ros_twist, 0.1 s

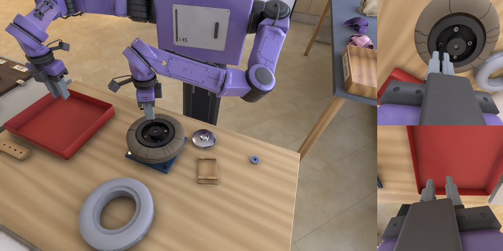R 431 -420 172, 0 0 -100, 0 -100 0, 25. L 427 -104 142, 0 0 -100, 95 32 0, 8. Base. Camera 898 123 637, -67 -13 -73, -22 98 2

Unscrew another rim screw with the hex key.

right_twist: {linear: {x: 0.000, y: 0.000, z: 0.000}, angular: {x: 0.00, y: 0.00, z: 0.00}}
right_gripper: {position: 0.025}
left_twist: {linear: {x: 0.008, y: 0.004, z: -0.001}, angular: {x: 0.00, y: 0.00, z: 2.18}}
left_gripper: {position: 0.000}
cmd_vel: {linear: {x: 0.000, y: 0.000}, angular: {z: 0.00}}
